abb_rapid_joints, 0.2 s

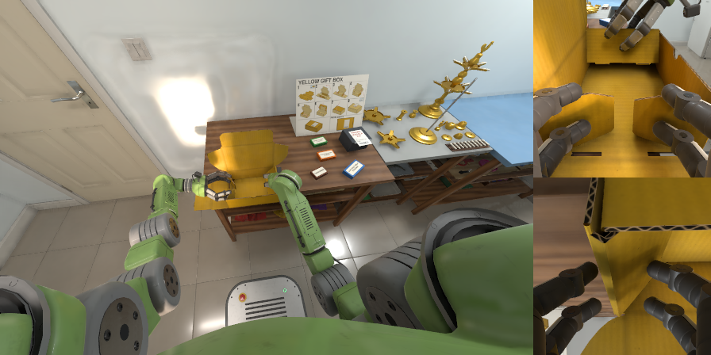R joints -15 -23 43 91 15 -87 -50, 554 -117 850, 64 -1 -77, 0 100 0, 41, tips 18 -28 147, 18 29 147, -18 28 147, -18 -28 147. L joints 17 25 24 21 117 -128 21, 549 102 837, -2 -97 -22, -100 2 -1, 68, tips 19 41 147, 18 -42 146, -18 -37 146, -18 37 146. Torso joints 679. Base. Head -8 55. Camera 101 -10 1515, 57 -8 -82, -14 -99 0
T_ROB_R: MoveAbsJ [-14.6,-22.8,42.9,91.4,15.2,-86.7,-50.3], vmax, fine, tool0;
T_ROB_R: g_MoveTo 41.3;
T_ROB_R: Set_thumb [18.5,-27.9,146.9];
T_ROB_R: Set_index [18.4,29.4,147.0];
T_ROB_R: Set_middle [-18.4,27.8,146.5];
T_ROB_R: Set_ring [-18.4,-27.7,146.7];
T_ROB_L: MoveAbsJ [17.4,25.1,24.1,21.0,117.2,-128.4,21.4], vmax, fine, tool0;
T_ROB_L: g_MoveTo 67.6;
T_ROB_L: Set_thumb [19.3,41.1,146.6];
T_ROB_L: Set_index [18.4,-42.5,146.4];
T_ROB_L: Set_middle [-18.4,-36.7,146.1];
T_ROB_L: Set_ring [-18.4,37.3,146.3];
Set_torso [678.8];
Set_base [0.0,0.0,0.0];
Set_head [-8.1,54.9];

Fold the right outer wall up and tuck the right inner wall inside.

T_ROB_R: MoveAbsJ [-15.9,-26.2,38.5,96.2,5.9,-71.9,-52.5], vmax, fine, tool0;
T_ROB_R: g_MoveTo 40.7;
T_ROB_R: Set_thumb [18.4,-28.2,147.1];
T_ROB_R: Set_index [18.4,28.3,147.1];
T_ROB_R: Set_middle [-18.4,28.2,146.6];
T_ROB_R: Set_ring [-18.4,-27.9,147.0];
T_ROB_L: MoveAbsJ [17.2,25.9,22.7,20.4,116.0,-127.8,21.2], vmax, fine, tool0;
T_ROB_L: g_MoveTo 53.0;
T_ROB_L: Set_thumb [18.1,39.5,146.6];
T_ROB_L: Set_index [18.4,-38.6,146.5];
T_ROB_L: Set_middle [-18.4,-38.2,146.5];
T_ROB_L: Set_ring [-18.4,38.2,146.5];
Set_torso [678.0];
